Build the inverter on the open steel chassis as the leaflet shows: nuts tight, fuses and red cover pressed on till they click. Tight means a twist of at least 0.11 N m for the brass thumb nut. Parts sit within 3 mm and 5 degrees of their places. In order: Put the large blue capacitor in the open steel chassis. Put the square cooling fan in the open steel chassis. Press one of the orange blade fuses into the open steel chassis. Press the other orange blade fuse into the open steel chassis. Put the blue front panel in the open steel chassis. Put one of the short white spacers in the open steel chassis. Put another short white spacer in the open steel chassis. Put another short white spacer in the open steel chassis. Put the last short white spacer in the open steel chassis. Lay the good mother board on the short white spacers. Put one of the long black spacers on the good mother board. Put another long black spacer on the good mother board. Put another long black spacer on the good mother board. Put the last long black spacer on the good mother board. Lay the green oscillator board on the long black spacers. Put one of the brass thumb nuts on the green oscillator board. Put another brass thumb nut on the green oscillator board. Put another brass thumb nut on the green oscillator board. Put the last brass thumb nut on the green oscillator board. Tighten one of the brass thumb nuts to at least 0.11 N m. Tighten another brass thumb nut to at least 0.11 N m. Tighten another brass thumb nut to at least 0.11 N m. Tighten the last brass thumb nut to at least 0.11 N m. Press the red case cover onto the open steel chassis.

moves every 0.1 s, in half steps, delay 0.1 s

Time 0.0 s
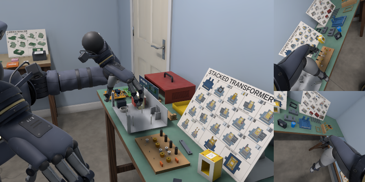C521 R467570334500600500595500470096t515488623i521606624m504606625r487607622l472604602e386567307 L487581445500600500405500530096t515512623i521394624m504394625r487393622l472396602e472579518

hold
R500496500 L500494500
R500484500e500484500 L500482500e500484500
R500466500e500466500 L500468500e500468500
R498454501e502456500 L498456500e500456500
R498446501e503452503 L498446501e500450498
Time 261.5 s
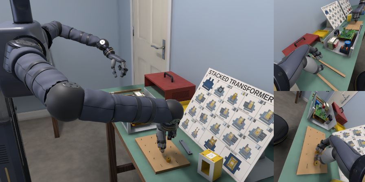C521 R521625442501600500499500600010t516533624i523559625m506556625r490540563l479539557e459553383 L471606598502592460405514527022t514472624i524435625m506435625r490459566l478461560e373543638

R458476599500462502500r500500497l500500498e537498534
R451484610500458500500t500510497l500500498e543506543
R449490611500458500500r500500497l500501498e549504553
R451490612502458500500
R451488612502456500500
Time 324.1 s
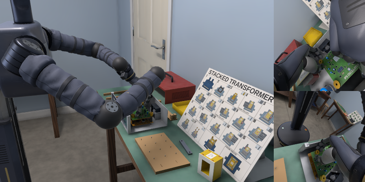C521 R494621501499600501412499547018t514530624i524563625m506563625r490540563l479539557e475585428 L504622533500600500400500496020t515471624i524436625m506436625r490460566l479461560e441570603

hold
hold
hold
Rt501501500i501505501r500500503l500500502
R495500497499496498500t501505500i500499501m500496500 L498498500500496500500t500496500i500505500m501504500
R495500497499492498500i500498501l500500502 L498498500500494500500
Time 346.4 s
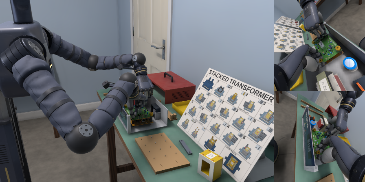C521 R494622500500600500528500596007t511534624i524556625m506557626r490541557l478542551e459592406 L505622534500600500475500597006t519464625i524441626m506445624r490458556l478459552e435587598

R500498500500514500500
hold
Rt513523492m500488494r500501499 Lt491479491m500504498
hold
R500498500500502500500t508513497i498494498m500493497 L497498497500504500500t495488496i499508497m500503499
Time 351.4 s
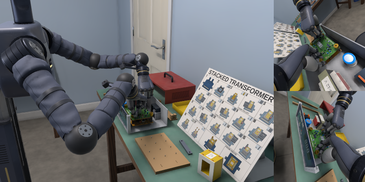C521 R495622500501600501538499593000t507541621i525557626m506549621r490543556l478542551e458592405 L505623534501600500485500599004t524463624i525441626m505448623r490457556l478458551e437585597

R491496502498504501500t509506499i498494498m500504502r500498502l501499502 L495494497500506500500t498498500i500502500m501500500
Rt508494502i499503499m500512503r500498506l501499503 L495494497500508500500t500501500i500499500m500499500
R489494502500502500500t508489502i500507499m500515503l500499505 L495492497t499503500i500498499m500497500
Rt509489502i500507499m500512502r500499504l500499504 Lt498504499i500497499m500495500
R491496502498496501500t510492502i500505500r500500502 L494492499500498500500t496505500i500495500m500490501r500501501l500501501
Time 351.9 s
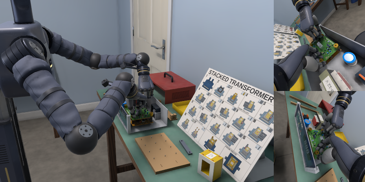C521 R494621500500600501541499591015t511532624i524561625m506561624r490541561l478541555e458592405 L505622533501600500489500599008t525466624i526438626m505447623r490457556l478458551e438584597

R498498500498484500500t506496501r500500502l500500502 L494494499501482502500t493505500i499497500m500489501r500501502l501503503
R500498500498458500500t501500500r500500502l500500502 L500498502502444500500t492503501i498499500m501491502r500502506l500501504
R500500500500434502500t498502499r500500502 L500500502502414500500m501497501r500501504l500501503
R500498500500426500500m500499500r500500502 L500498502500404500500i499501500l501501505
R500498500500426500500t498501500l500499501 L500498500498402500500t499500500r500502503l501501504
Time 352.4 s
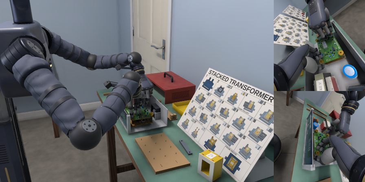C521 R494621501500600500505500600021t516529624i524565625m506565625r490541565l478540558e462589406 L504621534499600501445499583021t516471625i524435626m506435625r490459561l478460555e433587601

R500498500500426500500 L500500498500402498500r500502503l501500504e481536483
R502500500500426500500 L500500498500404500500t499500500r500501503l500500502
R502500500500426500500l501500500 L500500498500402500500
R500500500500438500500 L500502500502416500500r500499501
R500504500500466500500 L500504500502456500500r500499501
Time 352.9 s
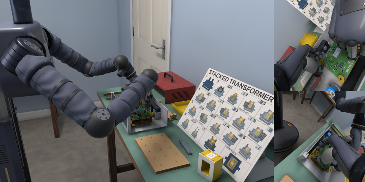C521 R494621501500600500439500580020t515529624i524565625m506564625r490541566l479539559e471586416 L504621533500600499400500508021t515471625i524436626m506436625r490461565l478461559e429596595

R500506500 L500506500502488500500r500499501
Lr500500501
L498502500
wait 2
R500502500500498500500t500505500i500495500m500495500 L500502500500498500500t500494500i500506500m500504500
L500502500500496500500
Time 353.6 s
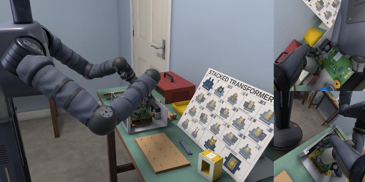C521 R494622501500600500432500574020t515529624i524565625m506564625r490541566l479539559e472585419 L504622533500600500400500496021t515471625i524436626m506436625r490460566l478461559e430598591

R500502500500496500500t500505500i500495500m500495500 L500502500500496500500t500494500i500506500m500505500
R500500500500496500500t500500499i500495500m500495500 L500500500500496500500t500500499i500506499m500505500
Ri500495500m500495500 Li500501499m500505500
R500500502500506500500t500499500i499499500m500495500 L500500500500510500500m500505500
R500500500500532500500t500505499i499498499m500499499 L500500500500548500500t501490498i499504499m500502499
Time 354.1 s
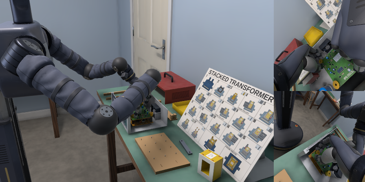C521 R494622501500600500430500572012t515531624i524558626m506556626r490541566l479539559e473585420 L504622533500600500400500493012t515469624i524442626m507442625r490460566l478461559e430598590

R500500498500556500500t501514497i498494498m500497498r500500498l500500499 L498500500500586500500t501483496i498508498m499503497r500500497l501500497
R500500498500566500500t502521493i498490496m500493496r500500497l500500497 L498500500500602500500t501481494i498509497m499505496
R500500500500566500500t503516495i499492497m500494496 L500500500498604500500t500480493i498512496m500506497r500500497
R500500500502564500500t505517495i499492497m499492496r500500497l501500497 L499500498498600500500t499479492i498515494m500507497r500500497l501499497
R498500500502562500500t507519494i498491497m499491496r500500497 L499498498498596500500t498481493i497514495m500505498e531458507
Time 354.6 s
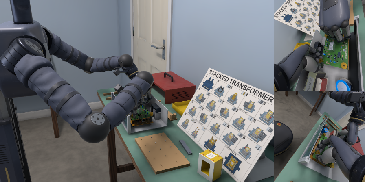C521 R494622501500600499472501596008t512533624i524556625m507556625r490540563l479539557e466587411 L504622534499600501422499562008t517465624i524441626m506444624r490460563l479461557e429590601

R496498499500542500500t508520493l501501498 L499496498498568500500t496485495i497511496m500502499r500500497
R498498501500518500500t510519493i497490496r500500497l500500498 L499496498498530500500t494485495i497512496r500500497l500500498
Rt511519493m499492496l500500498 Lt493483494i497514495l500500498
Rt512519493r500501497l500500498 Lt492481492i497515494m500502499r500499498
Li497516494l500499499
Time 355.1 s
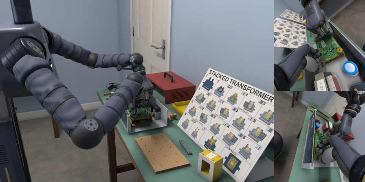C521 R494622500500600500503500600006t509534623i524556625m506554624r491540559l479540553e463589406 L505622534500600500460500592006t521464624i524440626m505447623r491460559l479460553e434585602

R498498501500510500500 L497498497500510500500t491481493r499499499l500499499
R498498501500524500500t514520493r499501499l500501499 L497498497500526500500m501502499r499499499
R496498499500532498500 L497498497500534500500t490481493l500499499
R498498500500534500500 L497498497500534500500
R498498501500524500500t514520493i497489496r500501499l500501499 L497498497500526500500t488481492m501501499r500499499
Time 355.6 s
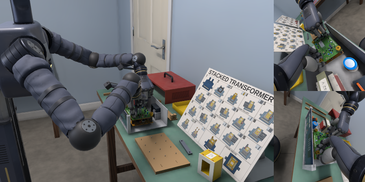C521 R494622500500600500518500598006t510534623i524556625m505555625r490542557l479541551e461589405 L505622534500600500474500597006t521464624i524440626m505447624r490459557l479459551e436584600

hold
hold
R500498502500504500500t509519493i498491496 L495496497500506500500t494484494i498515495r500499499
R500496502500508500500t504509497i499496498m500496498 L495494497500508500500t498492498i499507498m500500499
Rt499500500i500501500m500501500 Lt511502501i499500500m500499500r500501500
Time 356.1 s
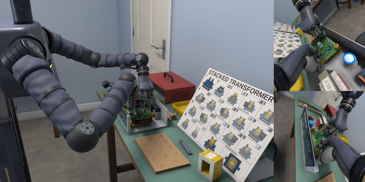C521 R494622500500600500529500596008t514533624i524556625m505556625r490543556l478542551e460590404 L505622534501600500486500599005t510463623i524440626m506447623r490458556l478458551e438583598

R498494501t500499500i499502500m500502500 L492494500t511503501i499498500m500497501r500501500
R498494500t501498500i499503500m500503500 L492494500t509503500i499497500m500496501
R498494500498496500500t501497500i500503500m500504500 L494494499501492502500t503503499i500496499m500495500
R498492500t501497500i500506500m500506500r500499502l500499501 L495494497501456502500t499504500i500496499m500492501r500500503l500501501
R498488500500496500500t501498500r500498506l501498505 L496496499502420500500t497503500i500498499m500491501r500501504l500502505
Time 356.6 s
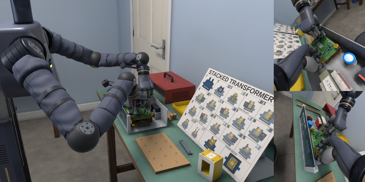C521 R494621500500600500531500595015t514529624i524559625m505559625r490543556l478542551e460590405 L505621534500600500486500599013t520468624i524436626m506444624r490459556l478458551e438582598

R498484501t501501500m501503500r500500505l500499504 L498498501500406500500t496501500r500501507l500501504
R500484502r500499503l501498504 L498500500500404500500i500501500m500498501l500501503
R502486500r500500502l500499504 L500500500500402500500t498500500r500500504l500500502
R500486498r500500503l501499504 L502500499500402498500i500501500r500500502
R499484498r500500503 L500502498500402498500t499500500r500500502l501500502
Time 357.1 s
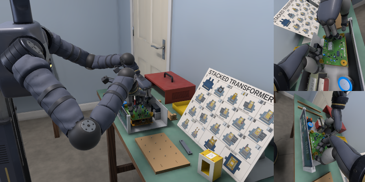C521 R494617501500600500529500596020t515529624i524564625m506564625r490541562l479539557e462589405 L504621534499600500417499555021t516471624i524435626m506435625r490460564l478460556e430588603

R500486500 L500506500500408500500r500500502
R500492500r500500502 L500504500502442500500l500500502
Rr500499501 Ll500500502
Rr500499501
L500500500500500500500
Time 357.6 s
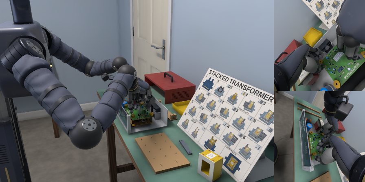C521 R494615500500600500529500596020t515529624i524564625m506564625r490541565l479539559e462588405 L504622533500600500400500496020t515471624i524435625m506436626r490460566l478460559e431595594

L500500500
Lt500496500i500504500m500505500
L500502500500498500500i500505500
L500502500500496500500t500496500i500505500m500506500
L500502500500496500500t500501500i500506500m500506500
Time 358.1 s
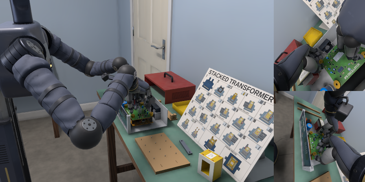C521 R494615500500600500529500596020t515529624i524564625m506564625r490540566l479539559e462588405 L505622533500600500400500495015t515469624i524439626m506439626r490460566l478460559e431595593

L500502500500496500500i500506500m500506500
L500502500502500500500t500499500i500501500m500501500
L498502500502510500500t501489497i499503498m500503497r500500499l501500499
L498500500500548502500t502481494i498506497m500506496r500500497l500500497
L498500500500586502500t502477492i498510496m500509495l501500497
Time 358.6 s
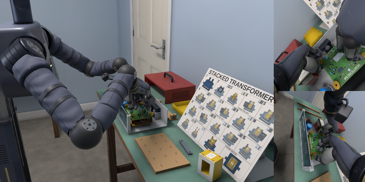C521 R494615500500600500529500596020t515529624i524564625m506564625r490540566l479539559e462588405 L505622533500600501400500496011t515469625i524442626m506444626r490460566l479460559e431595593

L500500502498598500500t501482494i498509497m500508496r500500497
L500498500498598500500t499482494i498511496m499508496r500500497l501499498
L499498498498596500500t496481493i498513495r500500497l500500498e516450527
L499498498498596500500t493482493r500500497l500500498
L499496498498574500500t490483493m501503498r500500497l500500498
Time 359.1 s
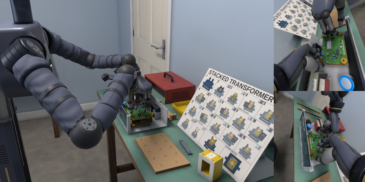C521 R494615501500600500529500596020t515529624i524564625m506564625r490540566l479539559e462588405 L505623534499600501432499574005t523464624i524441626m505448623r490460561l479460555e431584604

L499496496498536500500
Li496515494m501501500r500499498l500499498
hold
Lt493483493m500499500r500499498l500499498
L495496495500508500500
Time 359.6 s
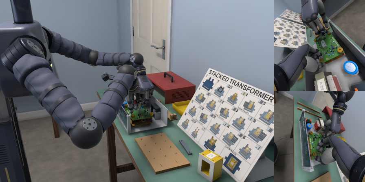C521 R494615501500600500529500596020t515529624i524564625m506564625r490540566l479539559e462588405 L505623534500600500460500592004t519464624i526440626m506450623r490459558l479459552e435581603

L495496495500522500500
L495496495500532500500t493483493m501499501r499499499
L495496495500536500500
L495496495500528500500
R498498500 L493496496500514500500t502484494i495518493m500501500r500499500
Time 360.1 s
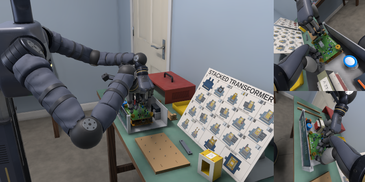C521 R494615501500600500529500596020t515529624i524564625m506564625r490540566l479539559e462588405 L505622534500600500479500598003t512463623i525440626m506450623r490458556l478459551e437581601

hold
Lt509485495i497513495m500505497
hold
L492496500502502500500t505493498i499507498m500502499
L492496500502506500500t499501500i499500500m500499501
